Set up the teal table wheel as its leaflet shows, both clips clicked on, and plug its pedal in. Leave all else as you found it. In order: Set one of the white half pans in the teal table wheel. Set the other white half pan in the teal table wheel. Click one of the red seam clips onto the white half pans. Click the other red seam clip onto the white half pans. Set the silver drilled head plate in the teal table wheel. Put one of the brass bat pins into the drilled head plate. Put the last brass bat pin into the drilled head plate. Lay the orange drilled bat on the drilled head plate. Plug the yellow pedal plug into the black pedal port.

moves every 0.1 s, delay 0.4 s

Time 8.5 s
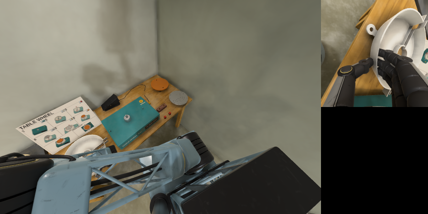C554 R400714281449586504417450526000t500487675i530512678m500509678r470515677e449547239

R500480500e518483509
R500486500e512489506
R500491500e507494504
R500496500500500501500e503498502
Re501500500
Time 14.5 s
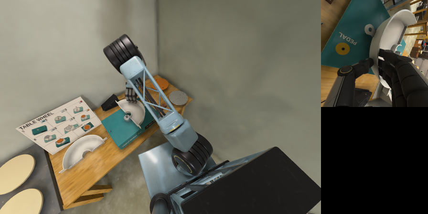C554 R444683398496578437475438426000t500487675i530511678m500509678r470515677e467558352

R499509499
R500508499
R500508499e495505500
R500508500
R499506500
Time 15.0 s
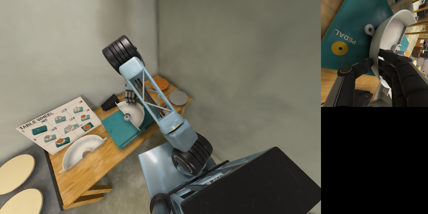C554 R442687396496579438474439425000t500487675i530511678m500510678r470515677e465559352

R500503500500501500500
R500502500
R500502500500500500500
hold
hold
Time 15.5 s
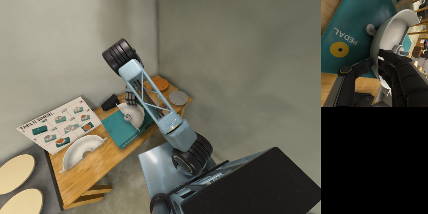C554 R442692396496578438474439425000t500487675i530511678m500509678r470514677e464562353

R500501500t500509496i500492497m500493497r500494498
R500500500500500500500t500501500i500499500m500499500r500499500
Rt500499500i500501500m500501500r500501500
R500500500
Rt500499499i500500499m500500499r500500499
Ri500500499m500500499r500500499
Rt500494500i500504499m500505499r500504499
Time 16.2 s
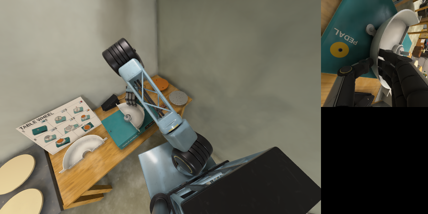C554 R442692396495579438474440425000t500486675i530512678m500510678r470515678e464562353

Rt500489501i500510499m500512500r500510500
Rt500488501i500511499m500513500r500512500
Rt500493501i500507500m500508501r500507501
R500499500i500502500m500502500r500501500
R500496501t500498500i500502500m500502500r500500501
R500492502t500498500r500499500
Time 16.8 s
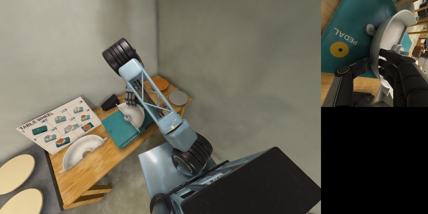C554 R442692396495579438474440425016t500479675i530520678m500519678r470523677e464562353

R500486502501501500500r500499500
R500480502501502499500i500500501
R497477499503505498500e502483486
R494477496505509498500r500499500e501478479
R490476491507512497500
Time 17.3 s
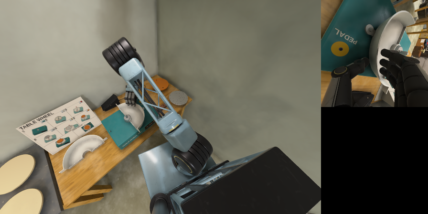C554 R442690396495579439473440425029t500473676i530525677m500525678r470527678e465561352

R489477489508514496500
R487478488508516496500
R486478488509516496500
R486478488509516496500
R485480487508516496500e501478463
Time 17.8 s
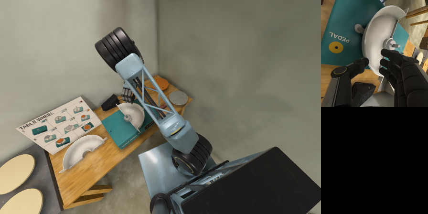C554 R439677394490584447459448425030t500472676i530525678m500526678r470526678e466550343

R484485486507516496500
R482488485506517496500
R481491484505517497500
R479494482505517498500
R478497481504518498500e497491470
